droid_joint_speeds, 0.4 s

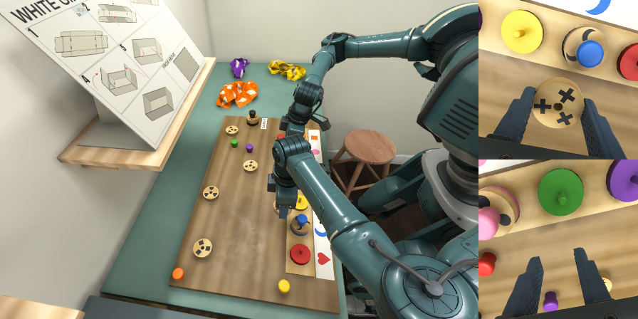R joints 73 34 -86 108 -116 85 -106, 451 -100 90, 20 1 -98, 0 100 1, 35. L joints 79 37 -89 101 -100 86 -115, 453 138 99, 0 0 -100, -2 100 0, 49. Torso joints 428. Base. Camera 482 496 658, 15 -67 -73, -99 -16 -6

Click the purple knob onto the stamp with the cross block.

[0.11, -0.25, 0.09, -1.09, 0.41, -0.03, -0.85, 0.63, -0.04, -0.51, 0.01, 0.02, -0.06, 0.10, 1.03, 0.64, 0.000, 0.000, 0.000, 0.000]
